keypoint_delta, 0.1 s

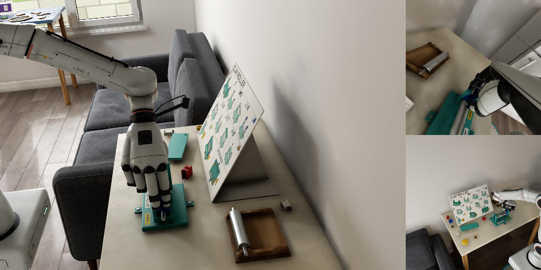R -154 643 938, 2 100 -4, 8 -4 -100, 18, tips 21 47 176, 33 86 178, 9 87 178, -15 60 80, -31 59 72. Base. Camera 730, -3 45 89, 100 8 0

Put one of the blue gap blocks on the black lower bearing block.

R500501500499500507501499493t500495501i500504500m500504500r500500500l501499502 B500500500
